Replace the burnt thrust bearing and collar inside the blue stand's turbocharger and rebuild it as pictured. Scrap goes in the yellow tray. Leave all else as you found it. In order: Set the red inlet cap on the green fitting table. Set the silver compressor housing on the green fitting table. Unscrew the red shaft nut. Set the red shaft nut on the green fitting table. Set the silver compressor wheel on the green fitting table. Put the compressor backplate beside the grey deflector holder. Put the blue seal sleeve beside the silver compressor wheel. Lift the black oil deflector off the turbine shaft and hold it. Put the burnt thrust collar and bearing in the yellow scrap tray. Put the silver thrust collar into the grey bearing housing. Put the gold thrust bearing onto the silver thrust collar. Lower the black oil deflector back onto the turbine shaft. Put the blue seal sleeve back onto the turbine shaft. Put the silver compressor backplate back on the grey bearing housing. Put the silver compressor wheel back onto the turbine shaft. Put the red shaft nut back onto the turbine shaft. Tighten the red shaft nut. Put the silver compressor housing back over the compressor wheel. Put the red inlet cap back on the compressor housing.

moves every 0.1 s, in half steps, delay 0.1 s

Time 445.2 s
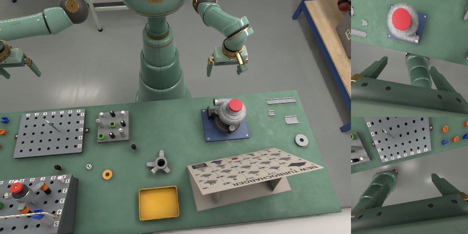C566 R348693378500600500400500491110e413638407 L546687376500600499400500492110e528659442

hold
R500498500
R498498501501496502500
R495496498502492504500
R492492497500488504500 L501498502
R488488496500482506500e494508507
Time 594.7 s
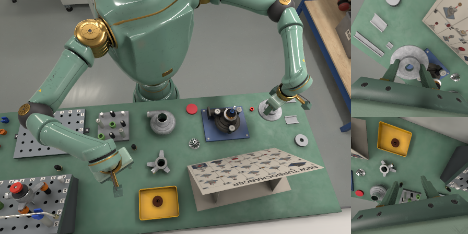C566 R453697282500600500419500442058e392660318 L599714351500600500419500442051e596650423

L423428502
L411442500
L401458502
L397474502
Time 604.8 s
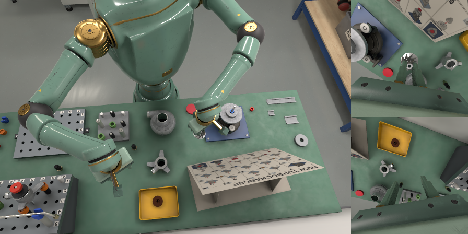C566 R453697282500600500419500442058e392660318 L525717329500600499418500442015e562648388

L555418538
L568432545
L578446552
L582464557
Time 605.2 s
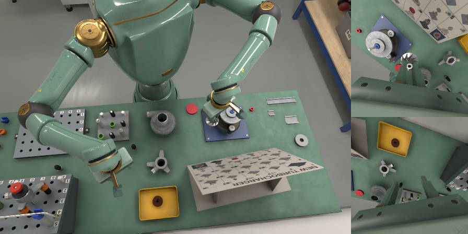C566 R453697282500600500419500442058e392660318 L540700338500600499419499442015e577635400

L587478559
L586496557
L579512554
L552528537
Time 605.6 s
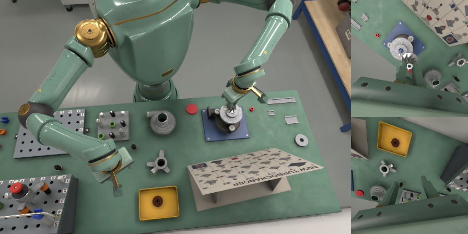C566 R453696282500600500419500442058e392660318 L555698349500600499419499442015e587633412

L525536518
L507526506
hold
hold
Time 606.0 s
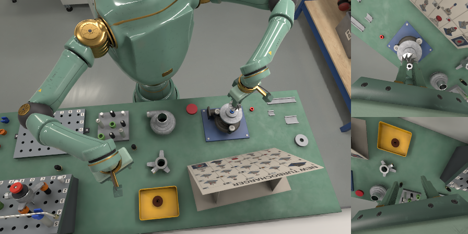C566 R453697282500600500419500442058e392660318 L561703352500600500418500442015e591637417

hold
hold
L500500500
L500504500
L500510500
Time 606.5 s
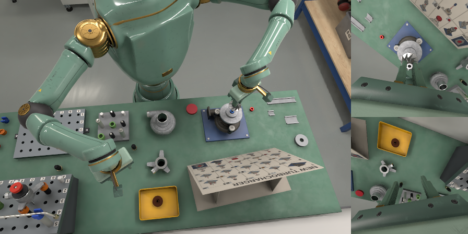C566 R453697282500600500419500442058e392660318 L561703352500600500419500442015e591637417

L500518500
L500534500
L498550501
L499546503
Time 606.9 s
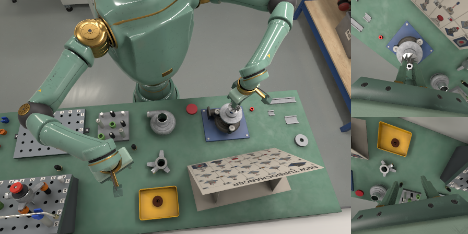C566 R453696282500600500419500442058e392660318 L561708352500600500419500442015e592640416

L499532503
L501516502
hold
hold
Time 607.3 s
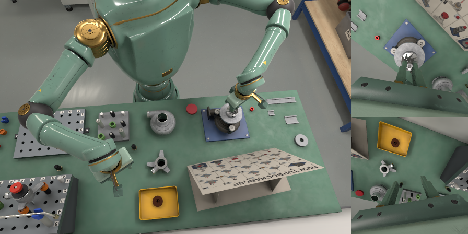C566 R453696282500600500419500442058e392660318 L561715352500600500418500442015e592644416

hold
L500500500500500500513
L500498500
hold
hold
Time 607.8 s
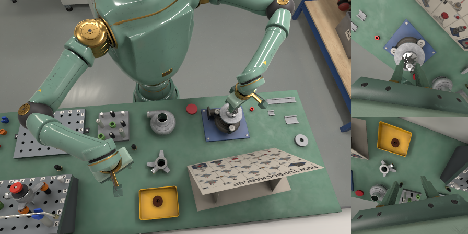C566 R453697282500600500419500442058e392660318 L561715352500600500418500442028e592645416

hold
hold
L498462501
L503428503
L521426513
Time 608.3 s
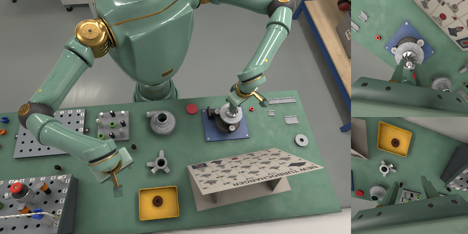C566 R453697282500600500419500442058e392660318 L561710352500600500418500442028e592643416

L543448525
L569476536
L586502547
L588526550
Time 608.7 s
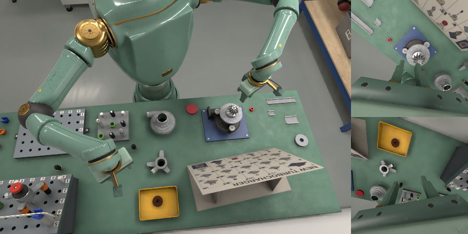C566 R453697282500600500419500442058e392660318 L572701358500600500419500442028e595637424

L583546548
L573568539
L559582532
L545594525
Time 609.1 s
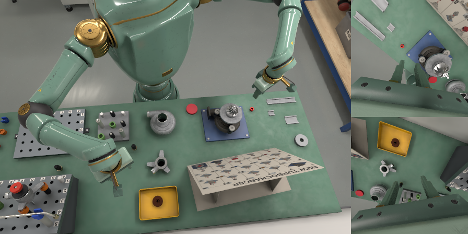C566 R453696283500600500419500442058e392660318 L589713367499600500418500442028e601644436

L532600519
L521604513
L514602507
L506584504
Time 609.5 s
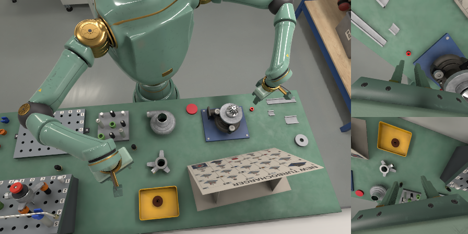C566 R453696282500600500419500442058e392660318 L595734370499600500418500442028e602656439

L501562502
L498532501
L497510499
hold
